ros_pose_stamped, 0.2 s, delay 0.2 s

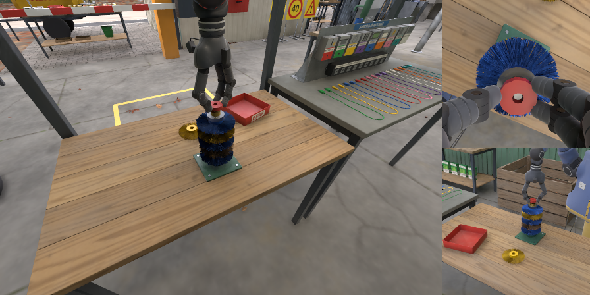R 629 -3 268, 0 -1 -100, 74 -67 1, 31, tips 0 -27 176, 15 25 178, -15 27 178. Camera 138 -6 536, 73 -3 -68, -4 -100 0
pose: {position: {x: 0.6291, y: -0.0032, z: 0.2681}, orientation: {x: 0.914, y: 0.406, z: 0.000, w: 0.004}}
gripper: {position: 0.0310}
thumb: {thumb_x: 0.0000, thumb_y: -0.0272, thumb_z: 0.1760}
index: {index_x: 0.0152, index_y: 0.0255, index_z: 0.1776}
middle: {middle_x: -0.0152, middle_y: 0.0271, middle_z: 0.1782}

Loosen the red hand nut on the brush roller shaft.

pose: {position: {x: 0.6280, y: -0.0045, z: 0.2690}, orientation: {x: 0.863, y: 0.505, z: -0.001, w: 0.002}}
gripper: {position: 0.0354}
thumb: {thumb_x: 0.0000, thumb_y: -0.0303, thumb_z: 0.1761}
index: {index_x: 0.0152, index_y: 0.0278, index_z: 0.1778}
middle: {middle_x: -0.0152, middle_y: 0.0294, middle_z: 0.1785}
